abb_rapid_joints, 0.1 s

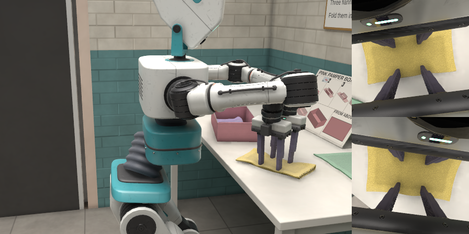R joints 104 37 -109 122 91 -72 46, 380 -113 19, 7 5 -100, 60 -80 0, 59. L joints 91 2 -94 76 97 -85 -70, 449 -60 19, -7 -5 -100, -60 80 0, 59. Torso joints 266. Base. Camera -167 -1275 536, 17 95 -27, 99 -17 1
T_ROB_R: MoveAbsJ [104.5,36.8,-108.7,121.5,91.0,-72.2,46.3], vmax, fine, tool0;
T_ROB_R: g_MoveTo 59.3;
T_ROB_L: MoveAbsJ [91.1,2.3,-94.2,75.6,96.6,-84.6,-70.1], vmax, fine, tool0;
T_ROB_L: g_MoveTo 59.2;
Set_torso [266.2];
Set_base [0.0,0.0,0.0];

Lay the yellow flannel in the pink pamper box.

T_ROB_R: MoveAbsJ [104.2,36.7,-108.9,121.5,90.7,-71.9,46.4], vmax, fine, tool0;
T_ROB_R: g_MoveTo 50.3;
T_ROB_L: MoveAbsJ [91.0,2.3,-94.3,75.5,96.5,-84.5,-70.1], vmax, fine, tool0;
T_ROB_L: g_MoveTo 51.2;
Set_base [-0.1,0.0,0.0];
